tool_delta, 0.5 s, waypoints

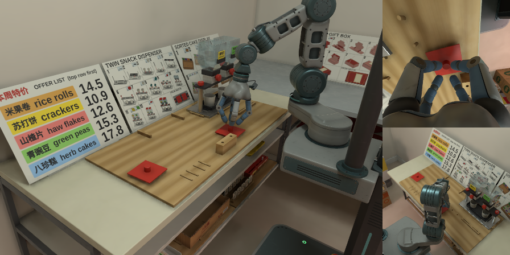R 172 536 1124, -13 99 -11, -8 -12 -99, 32, tips 0 -26 157, 27 0 157, 0 25 156, -24 0 156. Base. Camera 607, 1 45 89, 100 -2 0

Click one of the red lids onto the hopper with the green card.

R502498514500500502504t500499500i500500500m500503501r498500501 B500500500
